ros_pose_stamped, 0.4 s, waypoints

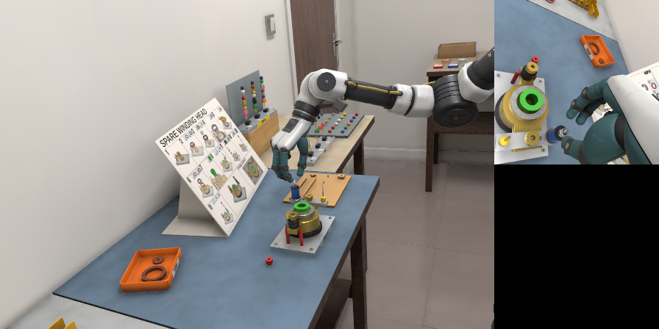R 502 -393 136, 1 1 -100, 84 55 1, 22, tips 15 28 124, 24 65 125, 6 65 125, -10 41 61, -22 40 56. Base. Camera 550 590 567, 6 -93 -37, -99 -1 -13
pose: {position: {x: 0.5017, y: -0.3933, z: 0.1359}, orientation: {x: 0.475, y: 0.880, z: 0.005, w: 0.002}}
gripper: {position: 0.0219}
thumb: {thumb_x: 0.0151, thumb_y: 0.0281, thumb_z: 0.1239}
index: {index_x: 0.0239, index_y: 0.0647, index_z: 0.1254}
middle: {middle_x: 0.0063, middle_y: 0.0652, middle_z: 0.1252}
ring: {ring_x: -0.0103, ring_y: 0.0412, ring_z: 0.0608}
little: {little_x: -0.0219, little_y: 0.0399, little_z: 0.0558}
base: {forward: 0.0000, left: 0.0000, turn_left: 0.000}

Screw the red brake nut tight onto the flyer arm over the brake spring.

pose: {position: {x: 0.5320, y: -0.3732, z: 0.1480}, orientation: {x: 0.475, y: 0.880, z: 0.005, w: 0.002}}
gripper: {position: 0.0217}
thumb: {thumb_x: 0.0151, thumb_y: 0.0283, thumb_z: 0.1239}
index: {index_x: 0.0238, index_y: 0.0656, index_z: 0.1254}
middle: {middle_x: 0.0063, middle_y: 0.0654, middle_z: 0.1252}
ring: {ring_x: -0.0103, ring_y: 0.0402, ring_z: 0.0658}
little: {little_x: -0.0215, little_y: 0.0397, little_z: 0.0589}
base: {forward: 0.0001, left: 0.0000, turn_left: 0.000}
